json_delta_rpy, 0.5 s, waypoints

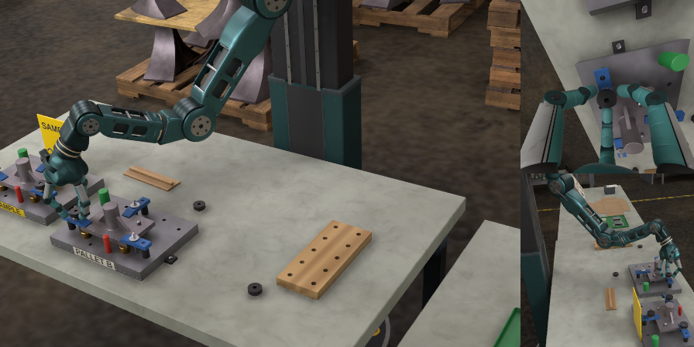R 551 -263 87, 0 0 -100, -75 66 0, 36, tips 0 -26 152, 23 13 153, -23 13 152. Base. Camera 1514 1020 1080, -68 -51 -52, -56 82 -8

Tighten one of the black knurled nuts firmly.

{"arm": {"position": {"x": -0.3, "y": 0.1, "z": 0.3}, "rotation": {"roll": -0.1, "pitch": -0.1, "yaw": -7.6}, "grip": 0.17, "thumb": {"thumb_x": 0.0, "thumb_y": 5.0, "thumb_z": 0.0}, "index": {"index_x": -6.4, "index_y": -3.6, "index_z": -0.4}, "middle": {"middle_x": 4.5, "middle_y": -2.6, "middle_z": 0.0}}}
